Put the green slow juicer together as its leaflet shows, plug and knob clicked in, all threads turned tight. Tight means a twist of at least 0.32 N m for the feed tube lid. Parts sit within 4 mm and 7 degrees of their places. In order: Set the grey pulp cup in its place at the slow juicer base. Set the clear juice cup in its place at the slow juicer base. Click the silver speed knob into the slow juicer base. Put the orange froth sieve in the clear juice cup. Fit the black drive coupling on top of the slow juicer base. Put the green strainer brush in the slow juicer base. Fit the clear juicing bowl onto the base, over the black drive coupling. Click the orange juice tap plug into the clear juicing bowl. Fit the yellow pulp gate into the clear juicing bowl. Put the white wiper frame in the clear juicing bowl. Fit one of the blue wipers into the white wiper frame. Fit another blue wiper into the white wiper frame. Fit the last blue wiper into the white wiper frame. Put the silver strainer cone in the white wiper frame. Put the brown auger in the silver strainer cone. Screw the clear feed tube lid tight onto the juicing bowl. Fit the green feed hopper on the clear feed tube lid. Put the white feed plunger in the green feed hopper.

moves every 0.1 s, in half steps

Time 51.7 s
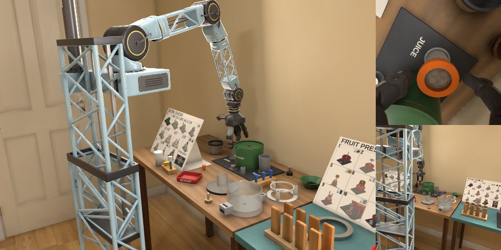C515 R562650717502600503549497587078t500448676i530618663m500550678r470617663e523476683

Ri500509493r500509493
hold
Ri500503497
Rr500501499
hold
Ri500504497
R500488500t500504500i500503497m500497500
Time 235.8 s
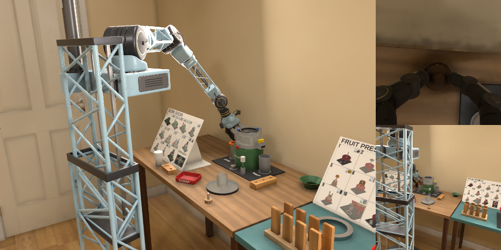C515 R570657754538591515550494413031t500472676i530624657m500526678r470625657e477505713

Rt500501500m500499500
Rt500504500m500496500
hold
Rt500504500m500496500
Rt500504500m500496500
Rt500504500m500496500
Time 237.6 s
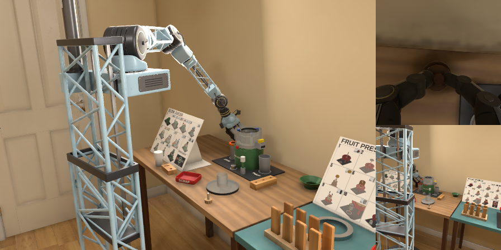C515 R570657754538591515550494413012t500481675i530610668m500516677r470611668e477505713

Ri500492505r500492505
Ri500492505r500492505
Ri500492504r500492504
hold
R500498500
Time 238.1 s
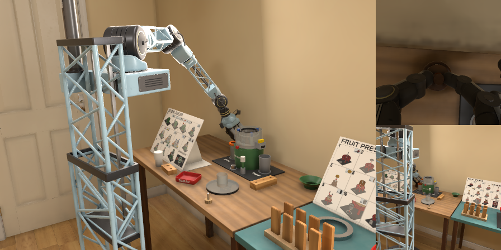C515 R570657754538591515550494413012t500481676i530598675m500516678r470599675e477505713

R500482500i500496501r500496501
R500458498
R502422490t500512495m500483493
R502398480t500513495m500481492
R503380472t500516494m500477490
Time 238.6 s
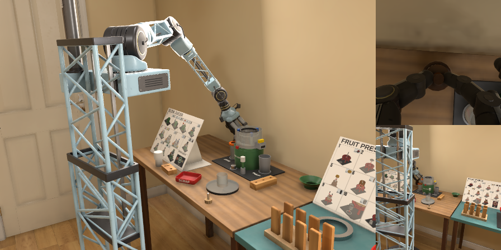C515 R570644752538591516550494413012t500481676i530594676m500516678r470594676e477491712

R504374468500502500500t500518493m500474488e484386485
R505370464t500520491m500471485e477388482
R504376454t500522490m500467483
R506388434t500522489m500467482
R510406410498504502500
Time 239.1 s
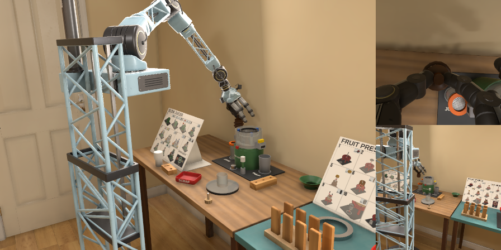C515 R570614742539591516549494413012t500481675i530594676m500516678r470594676e476461705

R514424393
R513440386500506500500e568398419
R512460399e579414415
R509476416500504502500e576438418
R506486432e573454424
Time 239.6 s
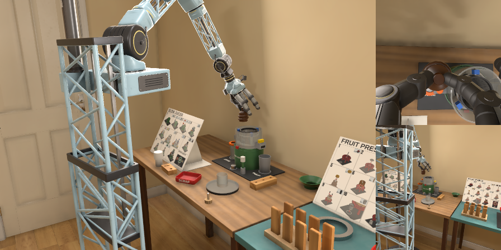C515 R573600718539591514546494411012t500482675i530594676m500516678r470594676e493438684

R503488438498502502500e564462426
R505492430500502500500e564468426
R508498422500504500500e566476427
R507506420e564482430
R509516416e566492431
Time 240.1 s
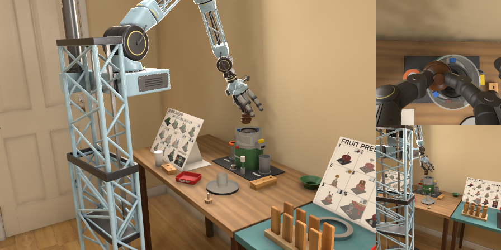C515 R575599701540591513544493410012t500482675i530594676m500516678r470594676e510430666

R508530422502502502500
R505552442
R503566472
R499566494
R498550502
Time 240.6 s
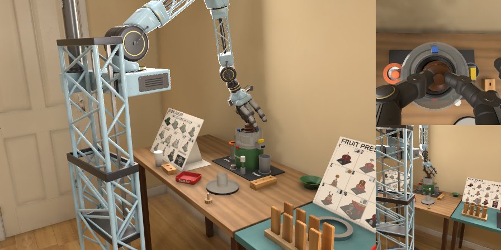C515 R576612689539591513543494410011t500482675i530594676m500516678r470594676e526438656

R500528500
hold
hold
hold
hold
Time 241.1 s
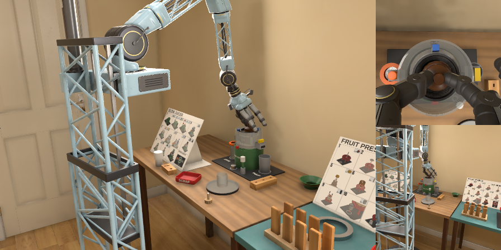C515 R576616689539591513543494410011t500482675i530594676m500516678r470594676e528442656

R498500500
R498504500500500502500
R498508502499500504500
R500510500
R500510500
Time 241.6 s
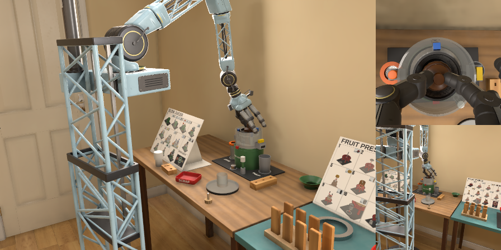C515 R576617689537592513543495410011t500482675i530594676m500516678r470594676e529443657

R500510498
R500510500
R500510500
R500510500
R498510500
